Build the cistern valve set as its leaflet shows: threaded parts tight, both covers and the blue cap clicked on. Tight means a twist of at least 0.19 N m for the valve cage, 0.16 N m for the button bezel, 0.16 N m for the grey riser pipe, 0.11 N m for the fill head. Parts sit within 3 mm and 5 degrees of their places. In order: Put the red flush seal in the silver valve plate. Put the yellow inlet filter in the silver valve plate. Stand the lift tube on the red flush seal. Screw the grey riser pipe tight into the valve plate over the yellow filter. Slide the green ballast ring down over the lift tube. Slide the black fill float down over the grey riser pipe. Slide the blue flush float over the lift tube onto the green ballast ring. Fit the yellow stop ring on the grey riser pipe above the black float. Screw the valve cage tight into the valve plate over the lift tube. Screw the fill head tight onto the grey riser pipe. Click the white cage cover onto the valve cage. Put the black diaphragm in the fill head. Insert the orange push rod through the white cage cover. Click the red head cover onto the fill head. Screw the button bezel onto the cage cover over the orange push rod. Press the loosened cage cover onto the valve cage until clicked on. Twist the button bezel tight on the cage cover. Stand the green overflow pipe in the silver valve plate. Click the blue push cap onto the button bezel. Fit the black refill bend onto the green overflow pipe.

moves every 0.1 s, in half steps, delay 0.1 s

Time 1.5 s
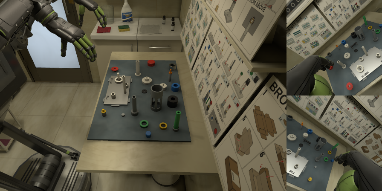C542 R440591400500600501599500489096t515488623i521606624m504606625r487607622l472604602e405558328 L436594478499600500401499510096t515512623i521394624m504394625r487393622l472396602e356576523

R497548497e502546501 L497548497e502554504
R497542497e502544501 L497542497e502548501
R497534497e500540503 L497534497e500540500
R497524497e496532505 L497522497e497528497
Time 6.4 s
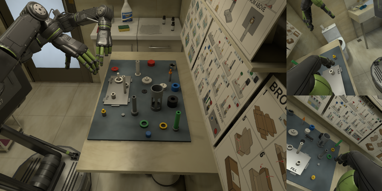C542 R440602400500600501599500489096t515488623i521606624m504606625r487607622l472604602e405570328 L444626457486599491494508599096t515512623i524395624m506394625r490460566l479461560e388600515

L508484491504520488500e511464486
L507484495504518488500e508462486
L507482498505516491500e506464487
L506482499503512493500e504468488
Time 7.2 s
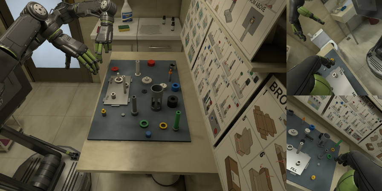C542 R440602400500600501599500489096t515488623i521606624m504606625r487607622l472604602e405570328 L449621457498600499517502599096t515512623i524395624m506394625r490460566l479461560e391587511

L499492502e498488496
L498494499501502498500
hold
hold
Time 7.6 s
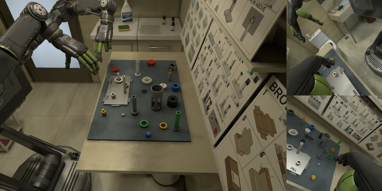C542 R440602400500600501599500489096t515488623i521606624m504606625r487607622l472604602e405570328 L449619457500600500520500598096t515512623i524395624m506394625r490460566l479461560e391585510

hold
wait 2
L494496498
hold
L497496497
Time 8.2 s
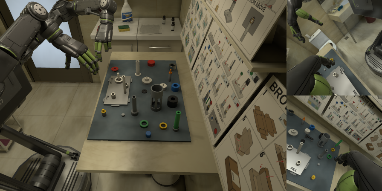C542 R440602400500600501599500489096t515488623i521606624m504606625r487607622l472604602e405570328 L449619457500600500520500598096t515512623i524395624m506394625r490460566l479461560e390585510

hold
hold
R498500483504498498500e495496478 L498512512t500496501i500506501m500505500
R496504463508496496500e487496449 L500528528t500488501i500515501m500512500
R495508439514492496500e484512415 L504546547t500489501i500514501m500512500
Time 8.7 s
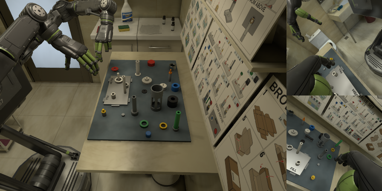C542 R440602397502600503600499490096t515488623i521606624m504606625r487607622l472604602e403569322 L449622460500600500520500598092t515508624i524402626m506399625r490460566l479461560e390587511

R493514420519490495500e483534391 L505560561t500487500i500511500m500512500
R493516407522488495500e475556375 L504570568t500494500i500504500m500505500
R492516401525488494500e466574373 L506572572t500494500i500504500m500505500
R495520398525488494500 L505572573t500498500i500499500m500501500e492540514
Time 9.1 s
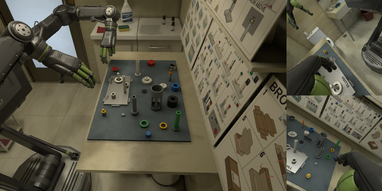C542 R439606378505598520600495499096t515488623i521606624m504606625r487607622l472604602e397581296 L451637475499600500520501598070t515496624i524412626m506409625r490460566l479461560e387594515

R495520398525486494500 L506570572501500498500t500488500i500504500m500505500r500500499l500500499
R493522400525486494500 L504568565t500498500i500501500m500503500r499500500l500499500
R493526400527486496500 L503558554t500487500i499507500m500507500r500500499l500500499
R495530401525486497500 L502546532t500504500i500499500m500501500r500500501l500500501
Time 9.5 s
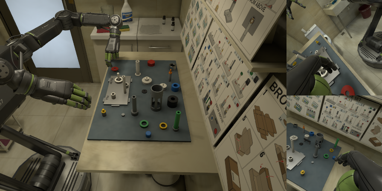C542 R439610360507593536599490507096t515488623i521606624m504606625r487607622l472604602e385594277 L452651488499600499520501598061t515490624i524414626m506413625r490460566l479461559e387600516

R495534401525488497500 L500532513i500499500
R494538405527488499500 L499516502
R495538411525488497500 Lt500503500
R497536423522490498500
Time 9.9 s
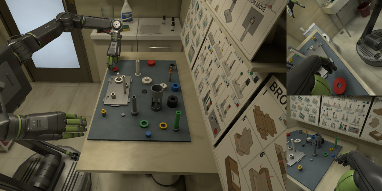C542 R438619337504583556598486515096t515488623i521606624m504606625r487607622l472604602e357610261 L452657491500600500520500598063t515493624i524414626m506414625r490460566l479461560e387602516

R498532439518492499500
R498522458513494500500 L500498500
R497514472506494499500
R497506487503496500500
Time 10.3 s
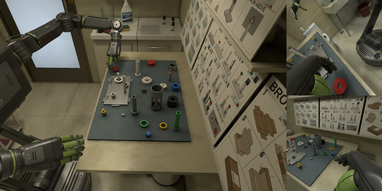C542 R437624327501577564597483518096t515488623i521606624m504606625r487607622l472604602e348612259 L452657491500600500520500598064t515493625i524414626m506414625r490460566l479461560e387602516

R498502496
hold
hold
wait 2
R494496501
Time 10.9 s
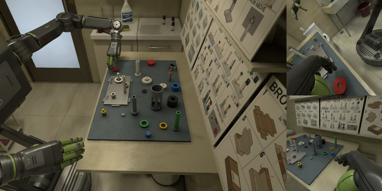C542 R437625327501576565597483519096t515488623i521606624m504606625r487607622l472604602e348612259 L452657491500600500520500598064t515493625i524414626m506414625r490460566l479461560e387602516

L499498502
hold
hold
hold
L501504498t500495500i500504500m500505500
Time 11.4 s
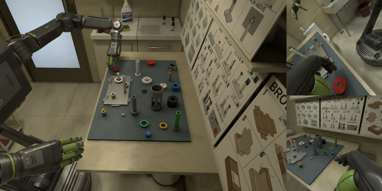C542 R437624327501576564597483519096t515488623i521606624m504606625r487607622l472604602e347612259 L452657491500600500520500598064t515493625i524414626m506414625r490460566l479461560e388602516

L506512499
L506520499503502500500i500504500m500505500
L504522498t500496500i500505500m500505500
L501520498t500496500m501505500
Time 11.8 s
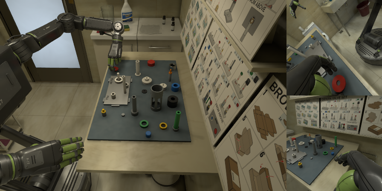C542 R437625327501576564597483519096t515488623i521606624m504606625r487607622l472604602e347612259 L454662491499600501521499598054t515488625i524419626m506420625r490460566l479461560e389603515

L500512500t500496500i500505500m501505500
L497506500501502498500t500496500i500505500m500505500
Lt500496500i500506500m500505500
Lt500496500i500506500m500505500
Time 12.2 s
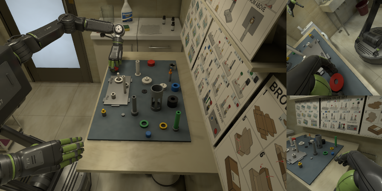C542 R437625327501576564597483519096t515488623i521606624m504606625r487607622l472604602e347612259 L454664491500600501522499598042t515483625i524425626m506426625r490460566l479461560e390604515

L498496499t500496500i500506500m500505500
Lt500495500i500506500m500505500
Lt500499500i500502500m500501500
Lt500494499i500502499m500502499r500500499l500500499
Lt500489498i499504498m500503498r500500497l501500497
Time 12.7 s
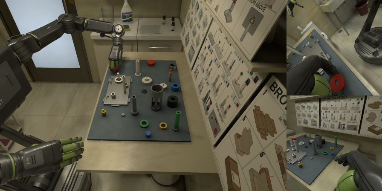C542 R437625327501576564597483519096t515488623i521606624m504606625r487607622l472604602e347612259 L454664491500600502522499598038t515482625i524430626m506430626r490460566l479461560e390604515

L497496500500498500500t501487497i499506498m500505498
L498486499500494500500t501488498r500500497e496492502
L500474497500488500500t501488498i499507499m500506498r500500497l501500497e489486504
L500460490500476500500
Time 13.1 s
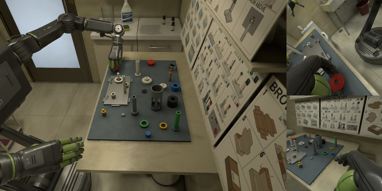C542 R437624327501576564597483519096t515488623i521606624m504606625r487607622l472604602e347612259 L454662491500600502519498598035t515480624i524430625m506430625r490460563l479461557e389602516

L502452481500464500500r500500497
L508448465498452499500r500500497l500500498
L515446450498446499500
L518446440499442502500r499500497l500500498
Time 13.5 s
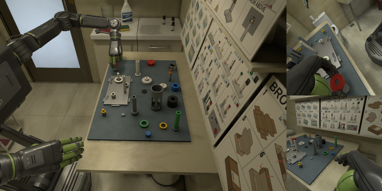C542 R437624327501576564597483519096t515488623i521606624m504606625r487607622l472604602e347612259 L456652485500600502488498599035t515480624i523430625m507430625r491460560l479461554e382601519

L519450435499440502500
L518454433498440499500e487482503
L518462433498440499500r500499499l500499499
L517482437500444500500
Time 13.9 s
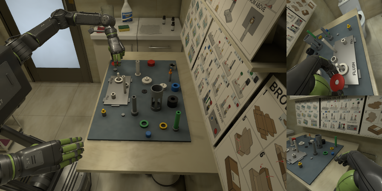C542 R437624327501576564597483519096t515488623i521606624m504606625r487607622l472604602e347612259 L460643473499600502451498587035t515480624i523430625m507430625r490460558l479461552e380599519

L515506443500450500500
L511520458498460499500r500499499l500499499
L506526474498468499500
L502524488500476500500
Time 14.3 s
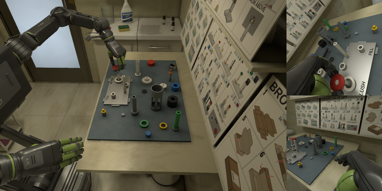C542 R437625327501576565597483519096t515488623i521606624m504606625r487607622l472604602e347612259 L464644461500600502421499561035t515480624i523430625m507430625r490459557l478459551e382595518

L500518497500484500500r500498499l500499500
hold
hold
hold
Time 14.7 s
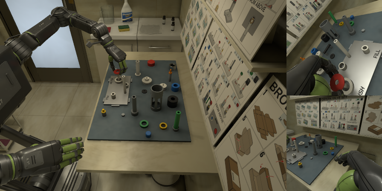C542 R437625327501576564597483519096t515488623i521606624m504606625r487607622l472604602e347612259 L464647460500600502415499553035t515480624i523430625m507430625r490457556l478458551e383595518

L500502500497500500500
L500504503
L500504503497500503500
L499504502
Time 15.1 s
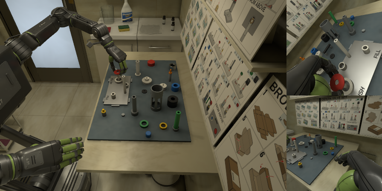C542 R437625327501576564597483519096t515488623i521606624m504606625r487607622l472604602e347612259 L464648460498600500415499553035t515480624i523430625m507430625r490457556l478458551e383596518

hold
L499498502498500499500
hold
hold
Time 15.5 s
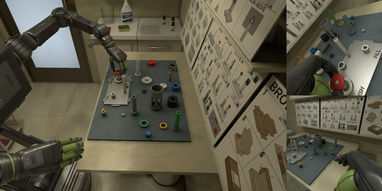C542 R437625327501576565597483519096t515488623i521606624m504606625r487607622l472604602e347612259 L464649460498600499415499553035t515480624i523430625m507430625r490457556l478458551e383596518

hold
L498500499
L498504499
L497508500
L497506500
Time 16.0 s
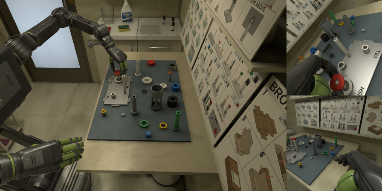C542 R437625327501576565597483519096t515488623i521606624m504606625r487607622l472604602e347612259 L464650460498600499415499553035t515480624i523430625m507430625r490457556l478458551e383596518

hold
hold
hold
L497508500
L497518500
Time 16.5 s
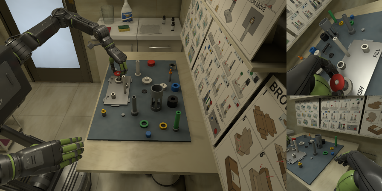C542 R437625327501576565597483519096t515488623i521606624m504606625r487607622l472604602e347612259 L464651460498600499415499553035t515480624i523430625m507430625r490457556l478458551e383597518

L497528500e504520501
L500532500e503524503
L499528502
L499516502
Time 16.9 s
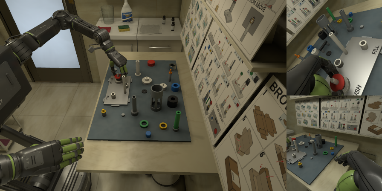C542 R437625327501576564597483519096t515488623i521606624m504606625r487607622l472604602e347612259 L464657460498600499415499553035t515480624i523430625m507430625r490457556l478458551e384600518

L497508500
hold
hold
L497498500500498500500t501491499i500506499m500504500
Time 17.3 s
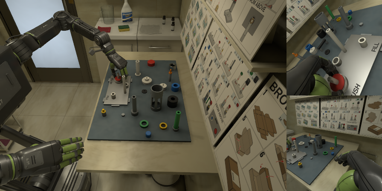C542 R437624327501576565597483519096t515488623i521606624m504606625r487607622l472604602e347612259 L464659460498600499415499553035t515480624i523430625m507430625r490457556l478458551e384601518

Lt500497500i500502500m500501500
Lt500501500i500499500m500499500
L498494499500502500500t500503500i499496500m500497500
L498484499t500505500i500495500m500495500
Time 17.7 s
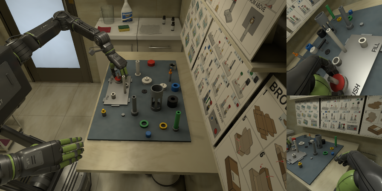C542 R437625327501576565597483519096t515488623i521606624m504606625r487607622l472604602e347612259 L464659460498600499415499553039t515482625i524428626m507428625r490457556l478458551e383601518

L499472502t500509500i500489500m500489500r500502504l501502502
L499462502t500505500i500492500m500492500r500501504l501503503
L498454499t500502500r500502507l501502505
L498460499
